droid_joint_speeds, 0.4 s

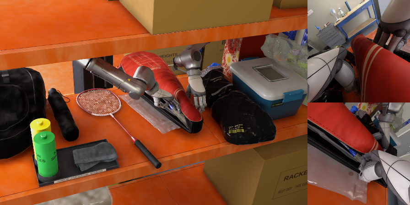R joints 87 64 -105 89 -51 31 122, 648 -183 46, 13 -8 -99, 28 96 -4, 36, tips 28 83 93, 26 131 126, 7 139 131, -12 130 126. L joints 79 36 -83 98 50 -57 71, 700 -35 47, -3 -6 -100, -93 38 1, 81, tips 11 -2 134, 23 -100 135, 6 -99 135, -11 -93 132. Torso joints 689. Base. Camera 1612 -1270 1064, -57 61 -55, 70 71 5

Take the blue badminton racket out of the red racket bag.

[-0.01, 0.02, 0.01, 0.00, 0.01, 0.01, -0.02, 0.81, 0.000, 0.000, 0.000, 0.001, -0.004, 0.001, -0.001, 0.003, -0.002, 0.000, 0.000, 0.000, 0.00, 0.00, 0.00, 0.00, 0.00, 0.00, 0.00, 0.23, 0.000, 0.000, 0.000, 0.000, 0.000, 0.000, 0.000, 0.000, 0.000, 0.000, 0.000, 0.000, 0.000, 0.000, 0.000, 0.000]
